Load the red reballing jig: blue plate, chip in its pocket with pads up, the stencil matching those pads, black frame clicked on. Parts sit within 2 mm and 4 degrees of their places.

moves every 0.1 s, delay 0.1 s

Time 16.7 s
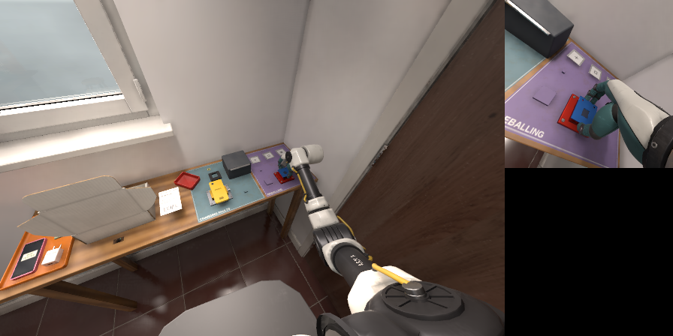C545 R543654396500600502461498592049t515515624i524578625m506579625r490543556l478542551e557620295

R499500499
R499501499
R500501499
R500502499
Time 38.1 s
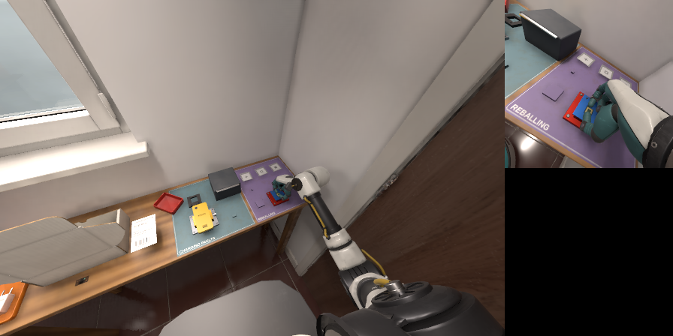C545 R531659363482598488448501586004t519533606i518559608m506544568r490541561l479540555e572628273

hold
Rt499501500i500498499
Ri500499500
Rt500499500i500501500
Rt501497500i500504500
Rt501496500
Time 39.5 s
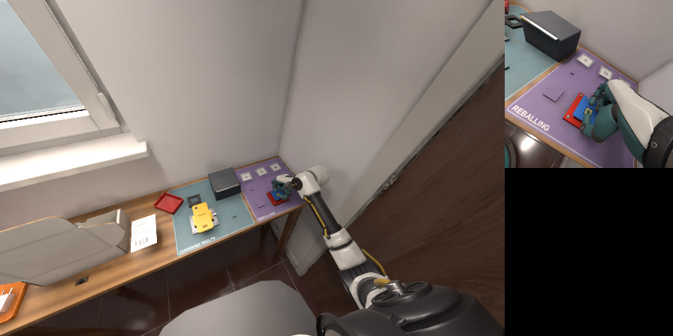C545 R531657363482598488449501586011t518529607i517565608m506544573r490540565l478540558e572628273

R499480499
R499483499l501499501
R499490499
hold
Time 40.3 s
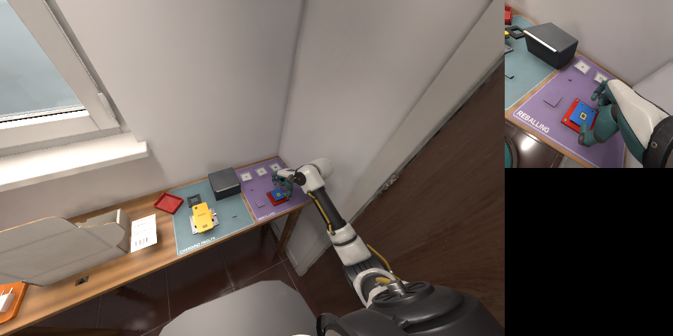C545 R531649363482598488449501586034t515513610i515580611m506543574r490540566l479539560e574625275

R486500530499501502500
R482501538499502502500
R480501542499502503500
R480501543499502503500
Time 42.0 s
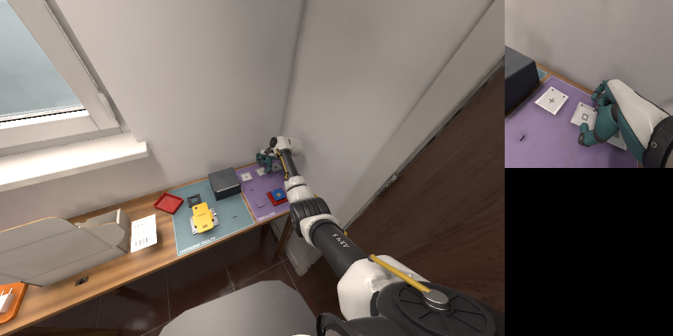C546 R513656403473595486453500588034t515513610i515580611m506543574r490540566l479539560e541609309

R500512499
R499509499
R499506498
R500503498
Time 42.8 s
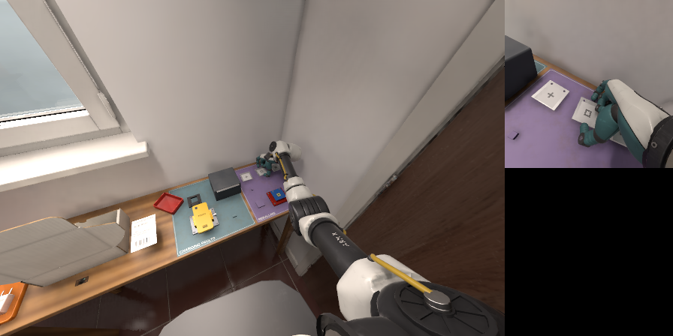C546 R513663403473595486453500588034t515513610i515580611m506543574r490540566l479539560e540608310

Rt501505496i501495497
hold
Ri501496497
Rt499500500i500501500
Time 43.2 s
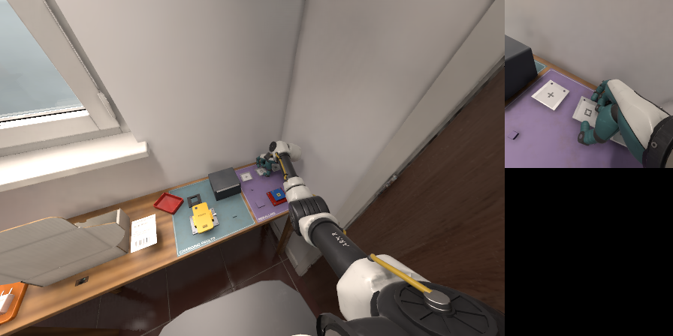C546 R513663403473595486453500588030t516516608i516578609m506543574r490540566l479539560e540608310

Rt499500501i500499500m500500498r500500498l500500498
Rm500500497
Rt500501499i500498499m500500497r500500497l500500498
R499499498m500500497l500501498
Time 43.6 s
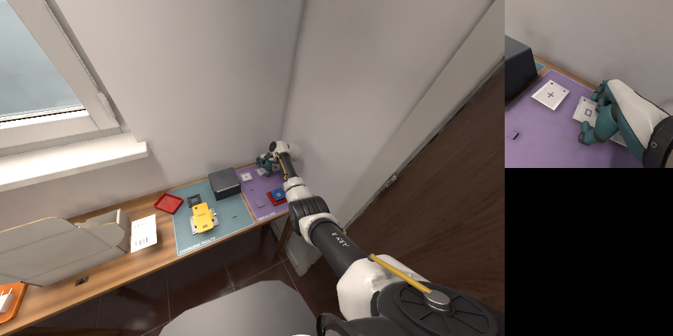C546 R513663403473595486453500588030t515516608i516578609m506544572r490540564l479539558e540608310

Rr500501498
Rt500501500
R500498499
R500496499
R500494499
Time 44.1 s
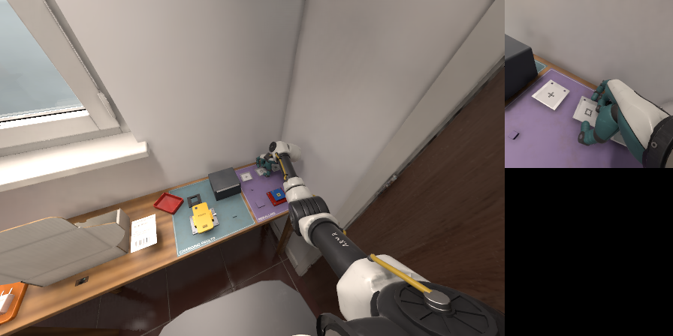C546 R513663403473595486453500588030t515516608i516578608m506544570r490541562l479540556e540608310

R500492499
R500490498
R499487498
R499484498
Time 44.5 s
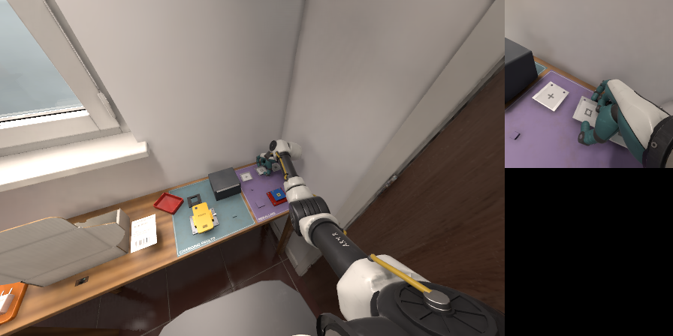C546 R513661403473595486453500588030t515516608i516578608m506544570r490541562l479540556e540609310

R499481499
R500481499
R500486499
R499492498
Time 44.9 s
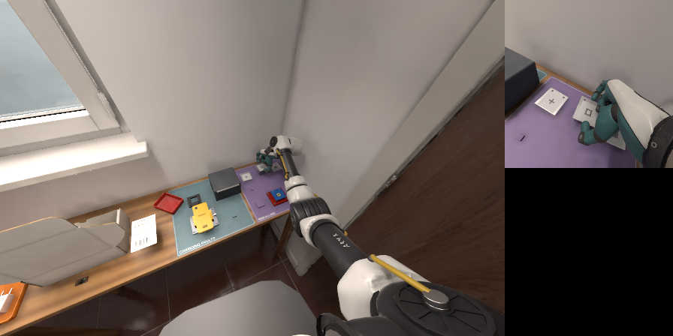C546 R513654403473595486453500588030t515516608i516578608m506544570r490541562l479540556e541609309

R499496499
hold
hold
hold
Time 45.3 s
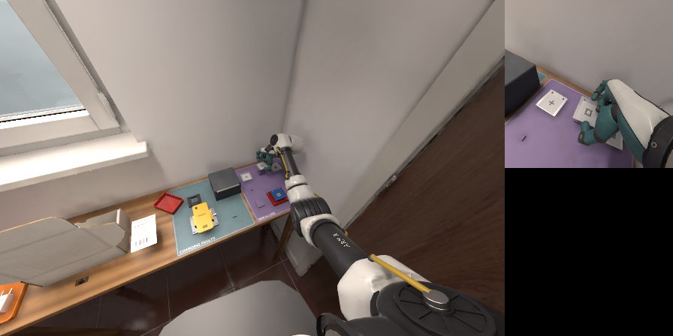C546 R513653403473595486453500588030t515516608i516578608m506544570r490541562l479540556e541609309

R503498490
R507497480500501500500
R513498469
R516497461500502500500
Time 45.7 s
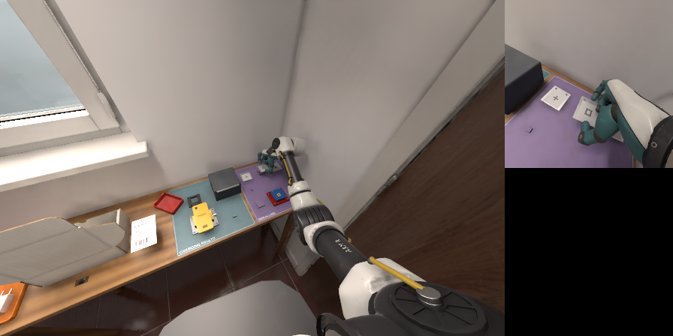C546 R516652398473595486454500589030t515516608i516578608m506544570r490541562l479540556e544613306

R518497457500502500500
R518497456500502500500
R518497456500502499500
R517498458499502500500
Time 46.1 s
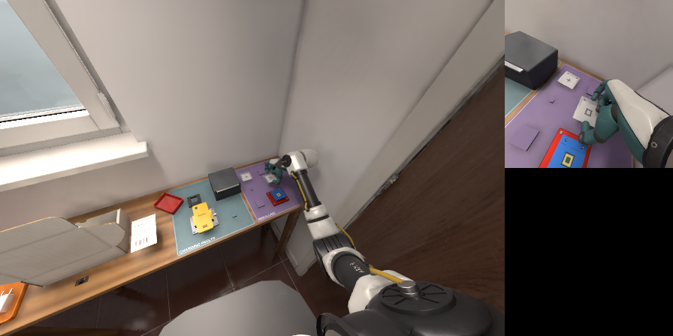C545 R523652380473595488457499590030t515516608i516578608m506544570r490541562l479540556e557624290

R515500462499502500500
R513503468
R508506479
R504507489
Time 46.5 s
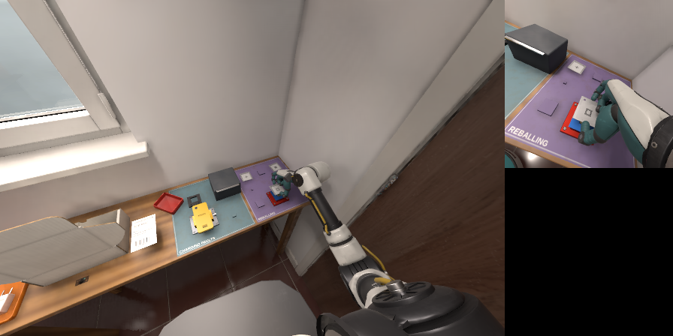C545 R530653365473596488459500591030t515516608i516578608m506544570r490541562l479540556e572627275

R501505496
hold
hold
R500498499
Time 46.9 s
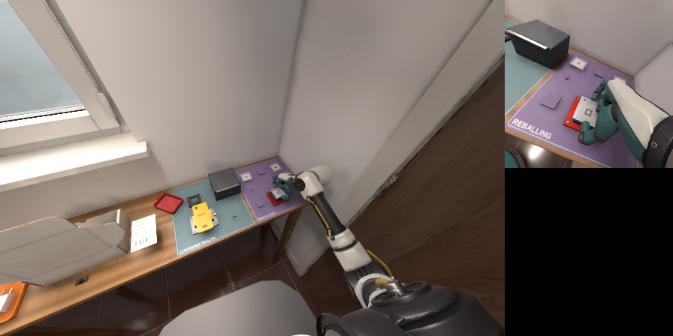C545 R530655364473595488459500591030t515516608i516578608m506544570r490541562l479540556e574627272

hold
R499499499
R499501499501500499500
hold
R499501499
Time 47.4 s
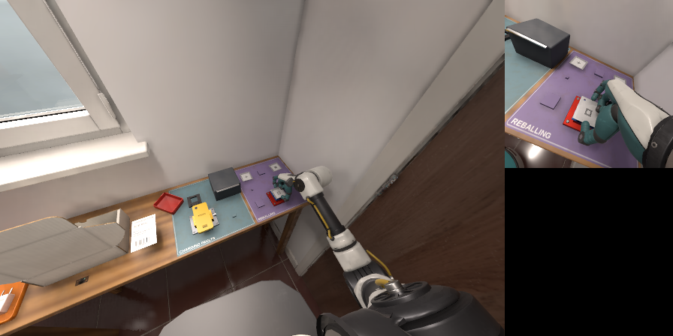C545 R530656364474596488459500591030t515516608i516578608m506544570r490541562l479540556e574627272

hold
R500501500
hold
R499501499
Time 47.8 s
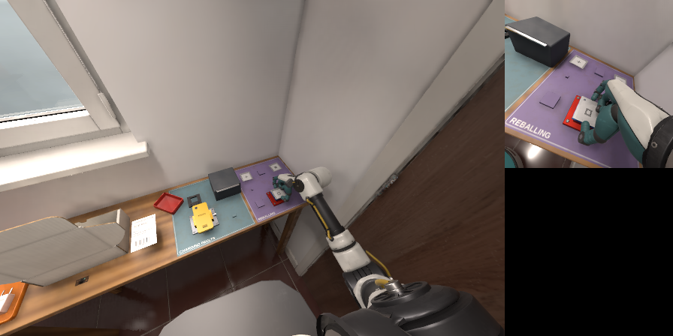C545 R531657364474596488459500591030t515516608i516578608m506544570r490541562l479540556e574627272

hold
R499500499
R500500499
hold
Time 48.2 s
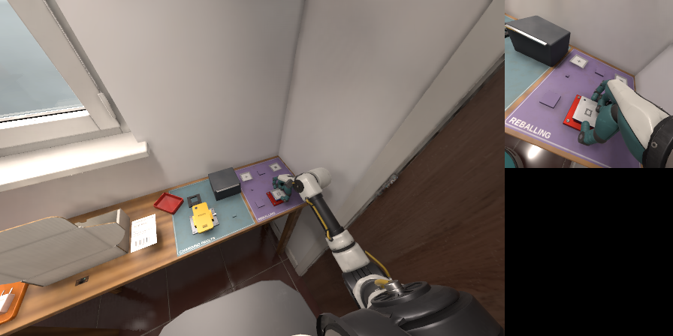C545 R530658364474596488459500591030t515516608i516578608m506544570r490541562l479540556e573627272

hold
Rr500500499l500500499
Ri500499500
hold
hold
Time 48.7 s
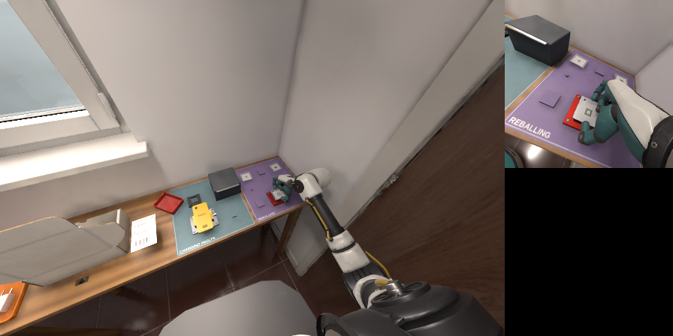C545 R531658364474596488459500591030t515516608i516578608m506544570r490541561l478540556e574627271

hold
Rt500499502i500501502
Rt499497504i499503505
Rt499496505i499504506
Rm500500502r500500502l500500502
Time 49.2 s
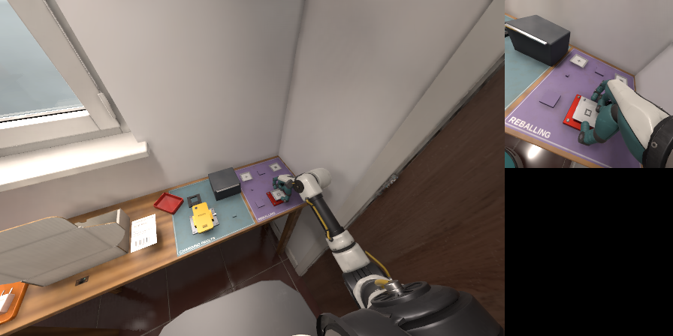C545 R531658364474596488459500591032t515515610i515580611m506544570r490541561l478540555e574627271

Rt500497503i500502502m500500503
Rm500500503
Rm500500503r500500502l500500502
R499498499
R499497499r500500502
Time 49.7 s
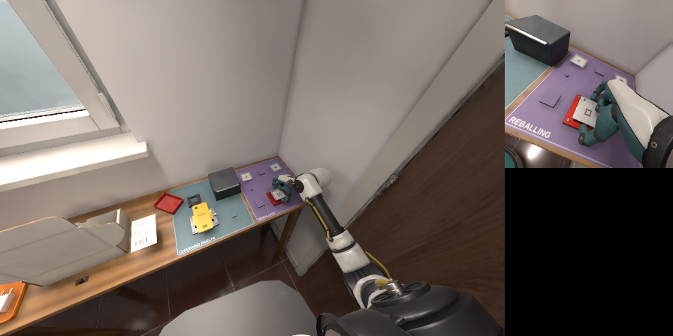C545 R531658364474596488459500591038t515511614i515583615m506543574r490540564l478540558e574627271

R499494499l501499501
R499491499r500500501
R499483499
R499476499
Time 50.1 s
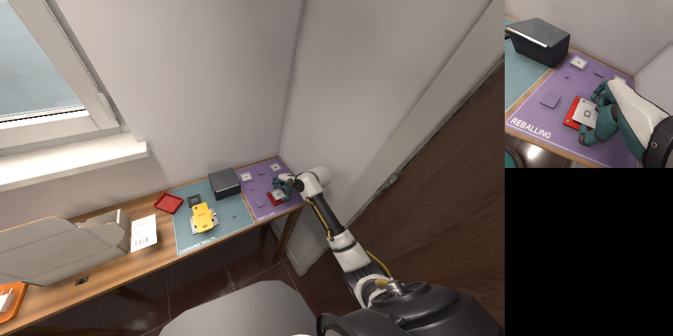C545 R530655364474596488459500591038t515510614i515583615m506543574r490540566l479539559e574627272

R499475500
R500481499
R500488499
hold
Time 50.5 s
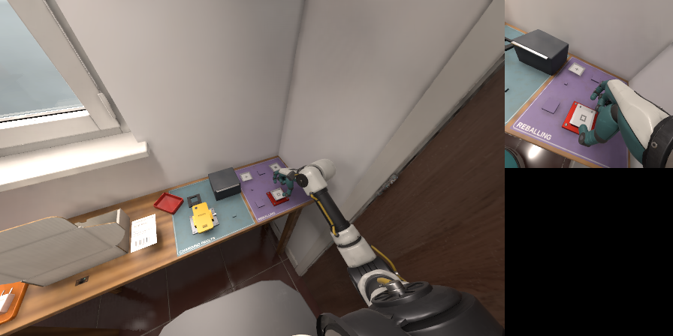C545 R531647364474596488459500591038t515510614i515583615m506543574r490540566l479539559e577625274

hold
hold
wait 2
B499505501
B498515503
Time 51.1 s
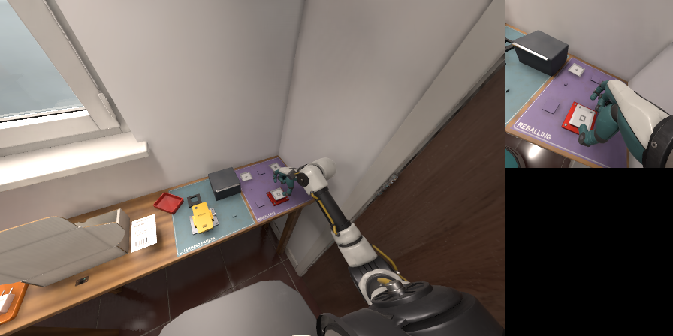C545 R531646364474596488459500591038t515510614i515583615m506543574r490540566l479539559e577624275

B497526505
B495536506
B494545508
B493553510
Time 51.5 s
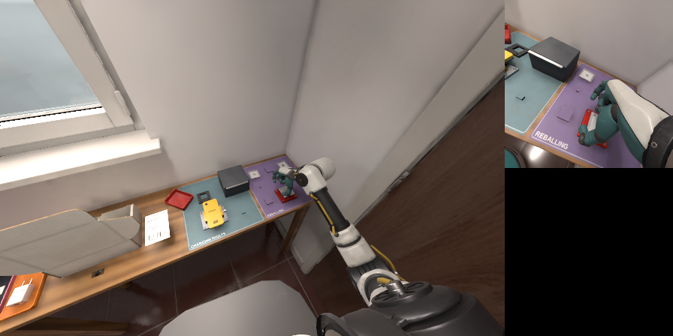C546 R529646363474596488459500591038t515510614i515583615m506543574r490540566l479539559e578625275

B492558511
B492561511
B492563511
B491562511
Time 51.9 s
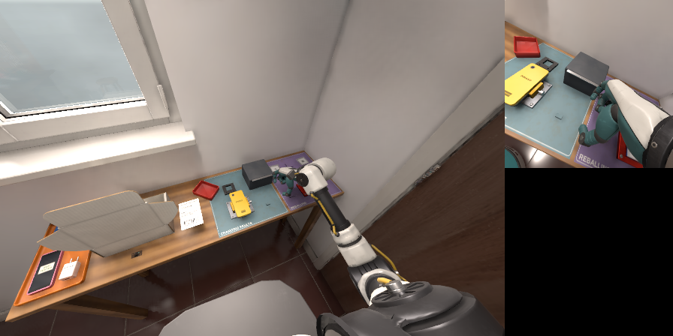C545 R530646364474596488459500591038t515510614i515583615m506543574r490540566l479539559e580624276

B491559511
B492556511
B494550510
B494543508
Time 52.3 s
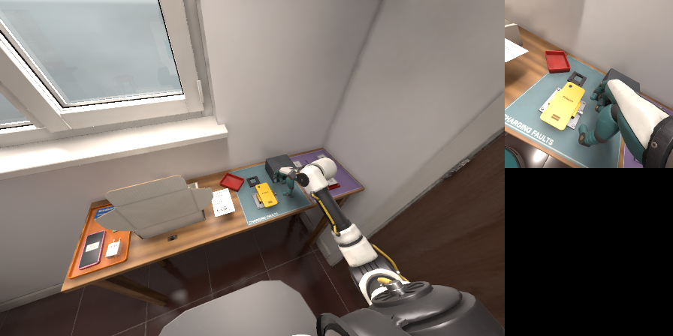C545 R531646364474596488459500591038t515510614i515583615m506543574r490540566l479539559e581624276

B495534506
B497524504
B499513502
hold
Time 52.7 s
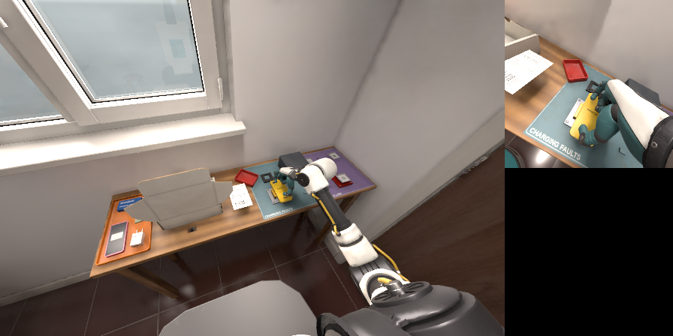C545 R532646364474596488459500591038t515510614i515583615m506543574r490540566l479539559e580624276

hold
hold
hold
R496497498
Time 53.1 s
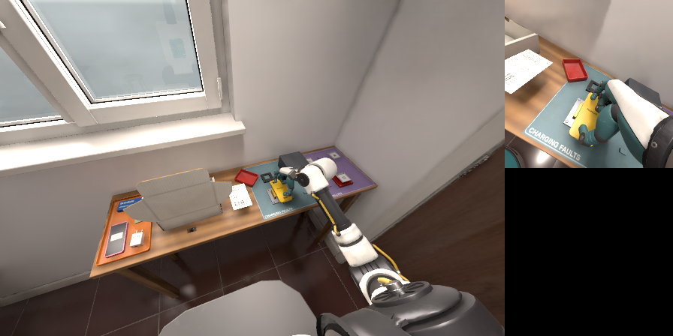C546 R531647364474596488459500591038t515510614i515583615m506543574r490540566l479539559e577624274

hold
hold
hold
hold
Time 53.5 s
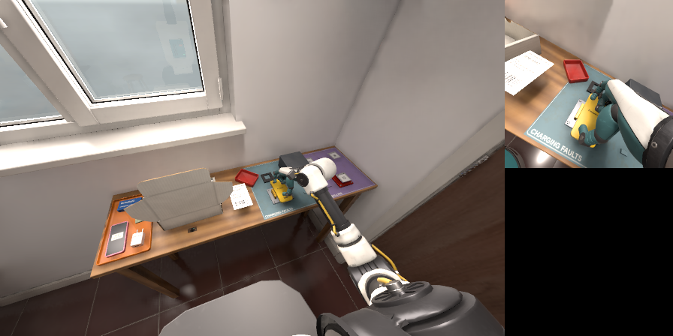C545 R531646364474596488459500591038t515510614i515583615m506543574r490540566l479539559e577624275

R499498499t501498502i501503503m500500503
Rt502492507i502510508m499504520
Rt500485509i506517509m499521540
Rt500482506i505515506m500553545
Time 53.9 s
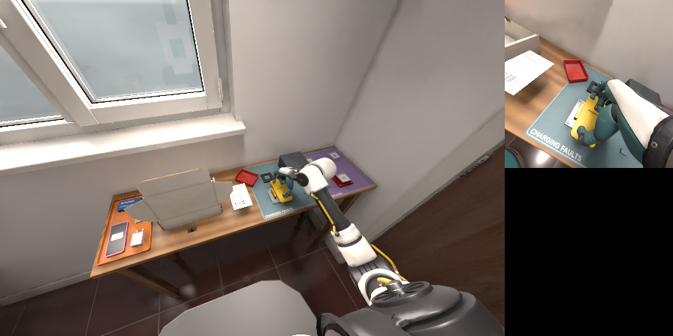C545 R530646364474596488459500591047t516505619i516591621m506544586r490540566l479539559e577624275

Rt500486502i506511502m501553530
Rt501493500i504505500m501542511
Rt500496500m501519501
hold
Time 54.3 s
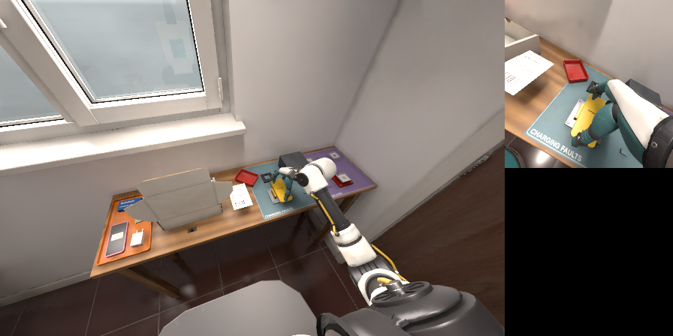C545 R530646364474596488459500591096t516489623i523606624m506601626r490540566l479539559e577624275

Rt499499500
Rt499505501i500496501m500496499
R497497502500504499500t499512502i500488501m500489500
R494496506499508498500t500513501i500487501m500488500
R491494510499513498500t500512501i500489500m500488500
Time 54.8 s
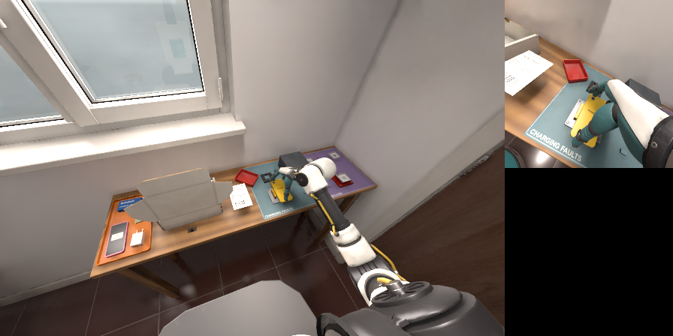C545 R530646364474596489461500592094t515491624i523600626m506601625r490540566l479539559e576625275

R490493512499517497500i500491500m500490500
R489493513499519496500i500496500m500495500
R489494514499519496500t500502498i500497500m500496500
R491496513498519496500t500496500
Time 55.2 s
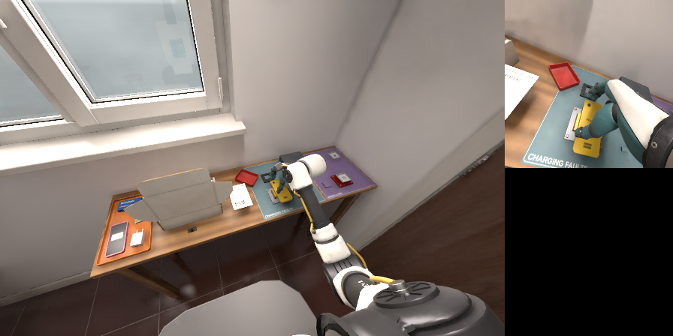C545 R527644370475597493483503599068t515504625i523587626m506588625r490540566l479539559e560630278

R493499512498519496500t500499500i500497500m500496500r500500498l500500499
R495501510499519496500t500502500i500499500m500499500r500500501l500500501
R496503509499518496500t500501499l500500501
R497504509499519496500t500501499m500501500l500500501
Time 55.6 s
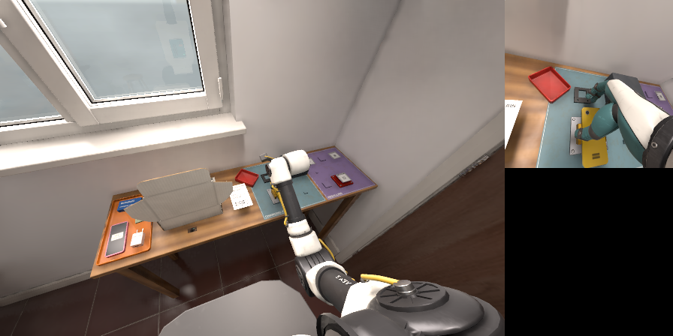C545 R524644375479598497512506599067t515503625i523585626m506585625r490540565l479539559e543631281

R497504509499519496500t500503500
R497505509499519496500t500503500i500499500m500499500r500500499l500500499
R498505509499519496500t500503500i500501500m500501500
R498505508499519496500t500503500i500499500m500499500
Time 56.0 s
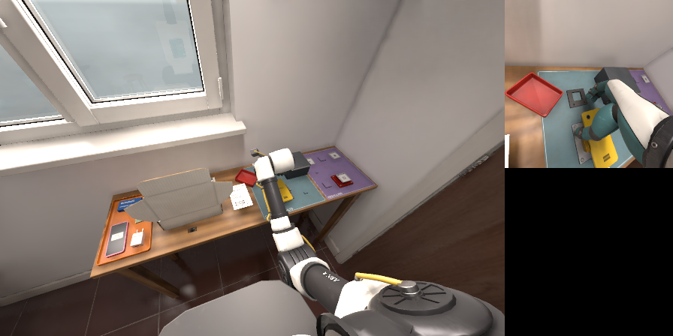C545 R523647380484599500539507592064t515506625i523585626m506585625r490540566l479539560e531629284

R498505508499518496500t500501500i500501500m500501500
R497505509499519496500r500500501
R498505509498519497500
R497505509498519497500
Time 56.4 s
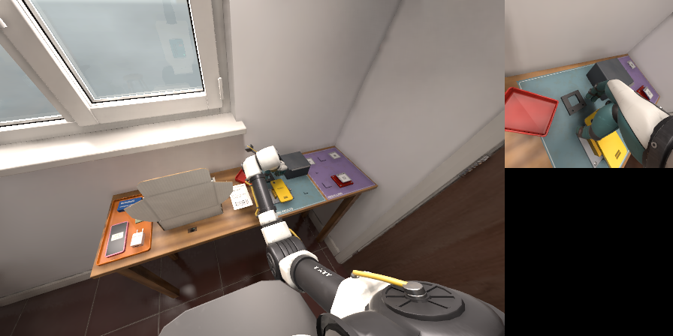C545 R523650384489599502564505577062t515508624i523586626m506586625r491540566l479539559e524625288

R498505509499519496500
R498504508499519496500
R498503508499519496500
R498500506499517497500
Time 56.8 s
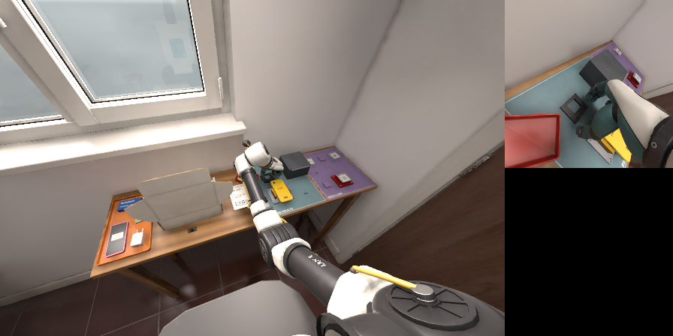C545 R522653388495600501583503556063t515508624i523586626m506586625r491540566l479539559e519618295

R499498505499515497500
R500496503499512498500
R500496501499508499500
R500497499500504499500
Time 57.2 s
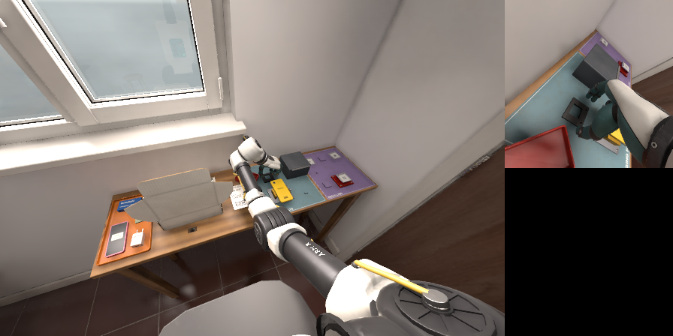C546 R522653391499600500594500535063t515508624i523586626m506586625r491540566l479539559e515610303

hold
R499498499500500500500
hold
hold
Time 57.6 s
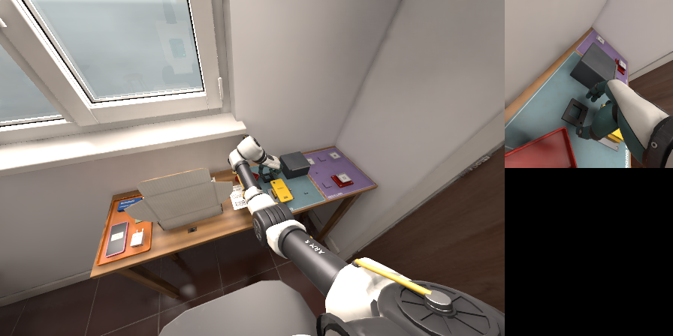C545 R522653391500600500595500532063t515508624i523586626m506586625r491540566l479539559e515609304

R501508498
R501516497
R501518497
R500513498
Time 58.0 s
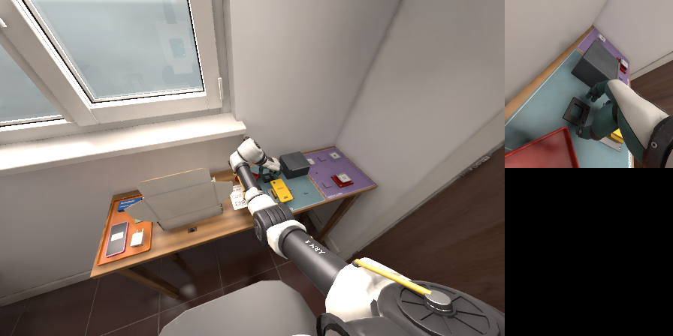C545 R522656391500600500595500532063t515508624i523586626m506586625r491540566l479539559e515609304

R500507498
R499503499
hold
hold
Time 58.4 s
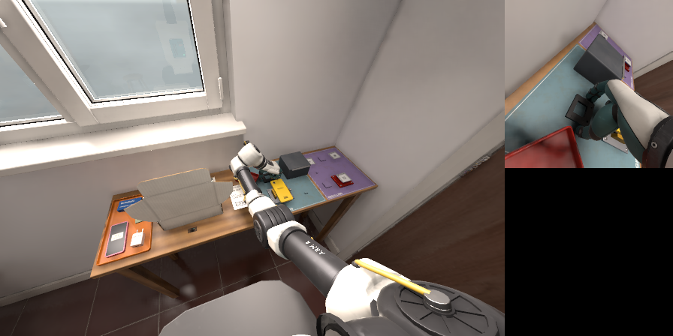C545 R523661391500600500595500532063t515508624i523586626m506586625r491540566l479539559e515610303

hold
Rt500510500i500489500m500490500
Rt501504500i500499500m500498500r500500499
Rt501508500i500497500m500496500r500500497l500500498
Rt501509499i500498499m500497499l501500497
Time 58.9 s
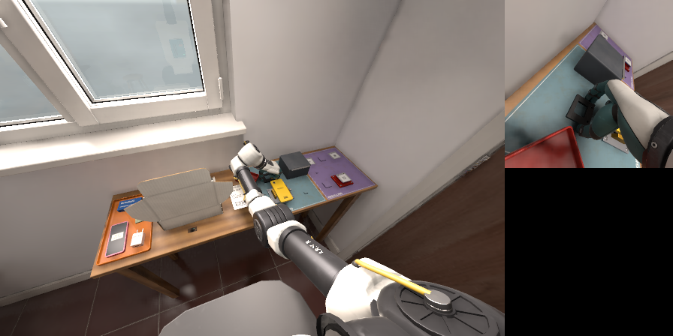C545 R523660391500600500595500532055t514512625i523581626m506581625r491540566l479539559e515610304

Rr500500497
Ri500496499m500495499r499500497l501501497
Rt501508499i500495500
Rt501509499i500496500m500495500r500500497l500500498
R500500498r500500497l500500498
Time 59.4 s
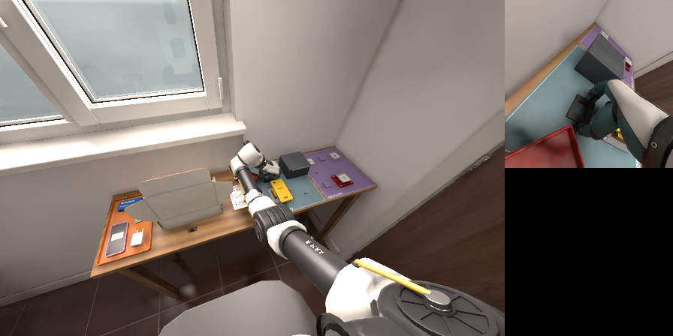C545 R522661391500600500595500532053t515513624i524581625m506581625r490540561l479540555e515610304

hold
Rr500501497l500501498
R500499498
R500496498
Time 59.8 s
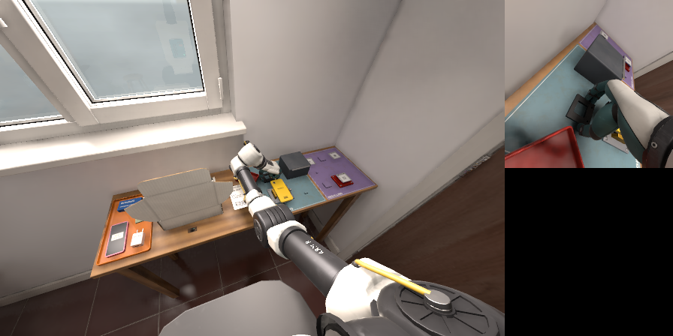C545 R523661391500600500595500532052t515513624i524581625m506580625r490541558l479540553e515610304

R500492498t500509499r500501499l500501499
R499488499
R499484499
R499480499m500495499r499501499
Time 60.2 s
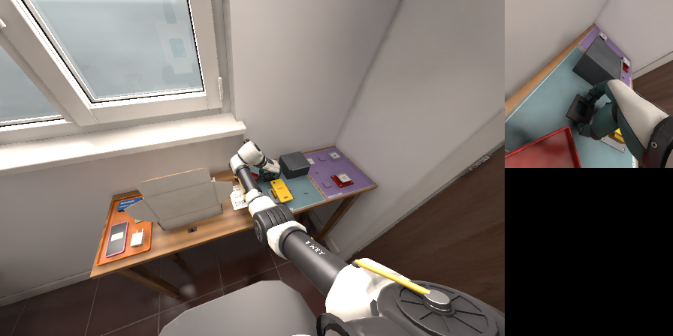C546 R523658390500600500595500532052t515514624i524581625m506581625r490542557l478541551e515610303

R499479499
R499481499
R500487499
hold
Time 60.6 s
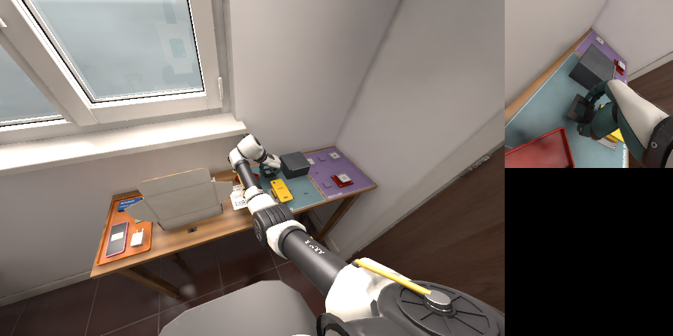C545 R522650391500600500595500532052t515514624i524581625m506580625r490542556l478541551e515609304

R500497499
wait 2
R500498499500496500500
R501498499500491500500
R502498498500486500500
